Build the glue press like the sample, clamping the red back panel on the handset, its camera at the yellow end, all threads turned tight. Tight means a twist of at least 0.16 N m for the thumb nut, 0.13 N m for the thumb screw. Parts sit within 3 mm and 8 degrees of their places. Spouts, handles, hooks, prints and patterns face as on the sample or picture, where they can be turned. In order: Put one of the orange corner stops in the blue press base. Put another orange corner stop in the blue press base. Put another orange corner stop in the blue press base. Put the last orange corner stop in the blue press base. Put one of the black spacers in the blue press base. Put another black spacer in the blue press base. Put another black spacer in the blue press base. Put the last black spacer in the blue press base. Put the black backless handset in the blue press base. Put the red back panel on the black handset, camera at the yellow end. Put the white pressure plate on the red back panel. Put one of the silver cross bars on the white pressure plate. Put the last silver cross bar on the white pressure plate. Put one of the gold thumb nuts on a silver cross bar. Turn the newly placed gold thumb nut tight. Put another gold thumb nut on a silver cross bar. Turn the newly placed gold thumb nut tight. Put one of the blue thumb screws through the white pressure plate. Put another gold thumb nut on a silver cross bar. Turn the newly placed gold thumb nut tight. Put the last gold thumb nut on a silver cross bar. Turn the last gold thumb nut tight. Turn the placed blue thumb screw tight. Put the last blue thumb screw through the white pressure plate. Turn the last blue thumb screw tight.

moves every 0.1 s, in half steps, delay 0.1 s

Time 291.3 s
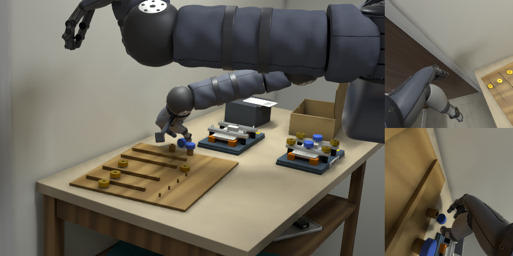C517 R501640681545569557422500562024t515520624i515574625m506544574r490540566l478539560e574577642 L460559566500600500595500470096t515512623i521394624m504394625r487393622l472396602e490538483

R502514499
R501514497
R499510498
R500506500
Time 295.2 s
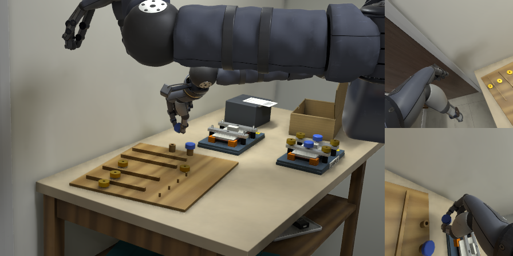C517 R499630674503598520446485583013t515527624i515564626m507545563r490543556l478542550e592574650 L461559566500600500595500470096t515512623i521394624m504394625r487393622l472396602e490538483

R498498487483514528500
R498500487483514528500
R500502488484512530500
R500502488484512530500
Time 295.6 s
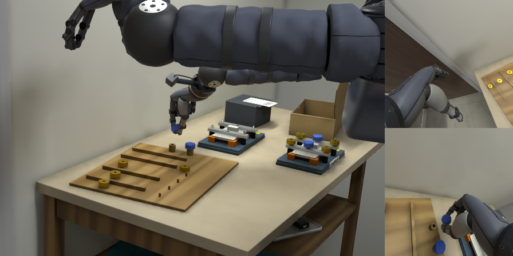C517 R498630671483598507457487589013t515527624i515564626m507545563r490543556l478542550e598575650 L461559566500600500595500470096t515512623i521394624m504394625r487393622l472396602e490538483

R500504488483514528500
R501504490483514528500
R502504492484512530500
R503506493484512530500e528504499
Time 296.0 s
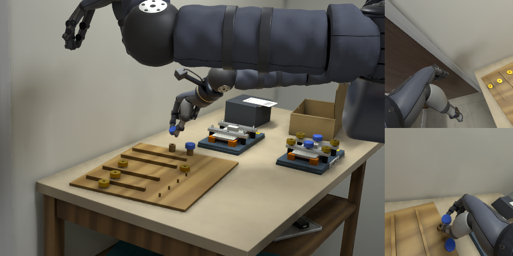C517 R497630668462592497469490595013t515527624i515564626m507545563r490543556l478542550e604577650 L461559566500600500595500470096t515512623i521394624m504394625r487393622l472396602e490538483

R502508496483514528500
R502508496481514529500
R503510498483512528500
R504510499486510523500
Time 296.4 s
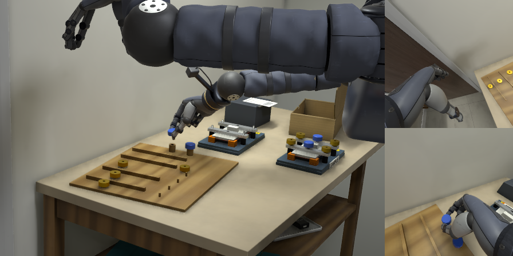C517 R496632667442581490480498598013t515527624i515564626m507545563r490543556l478542550e609579648 L461559566500600500595500470096t515512623i521394624m504394625r487393622l472396602e490538483

R503508501490508518500
R502506499493506512500
R502504499495504508500
hold
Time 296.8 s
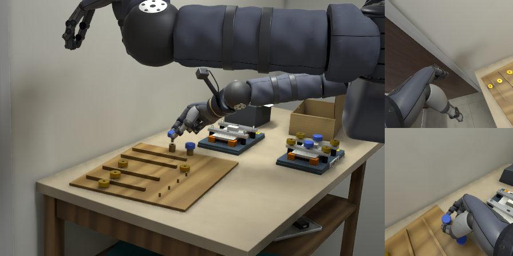C517 R497633667432572488486503599013t515527624i515564626m507545563r490543556l478542550e612582646 L461558566500600500595500470096t515512623i521394624m504394625r487393622l472396602e490538483

R500502500
hold
hold
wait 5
R500502500502500499500
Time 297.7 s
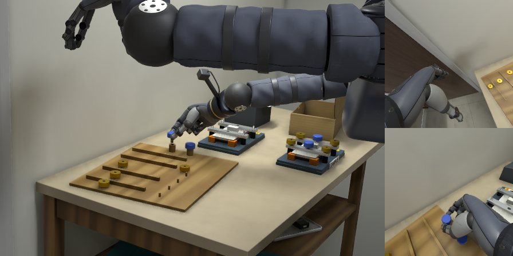C517 R496633667431572488486503599013t515527624i515564626m507545563r490543556l478542550e612582646 L461558566500600500595500470096t515512623i521394624m504394625r487393622l472396602e490538483

R500504500502500496500
R502506499
R502506499
R500506500
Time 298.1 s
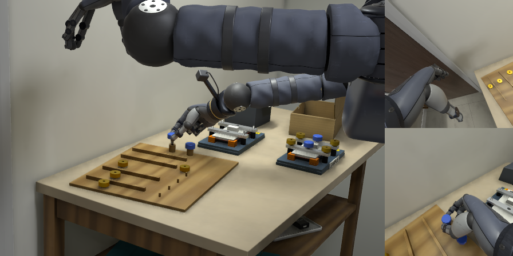C517 R497634667433573489486502599013t515527624i515564626m507545563r490543556l478542550e611583646 L461559566500600500595500470096t515512623i521394624m504394625r487393622l472396602e490538483

R500506500
R500508500
R500510500
R500510500
